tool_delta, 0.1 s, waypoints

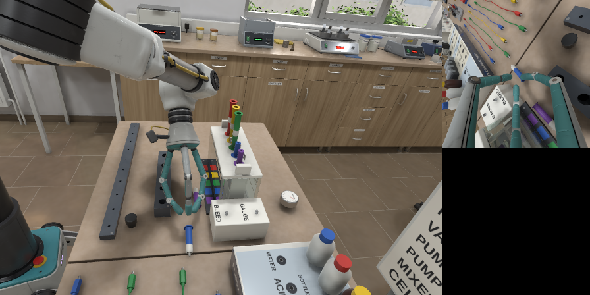R -33 461 420, 17 74 -65, -17 67 72, 23, tips 0 -18 200, 15 9 199, -15 9 200. Base. Camera 526, 6 55 83, 100 -10 0

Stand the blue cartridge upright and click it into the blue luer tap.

R500501500500500500501i500500500m500500500 B500500500
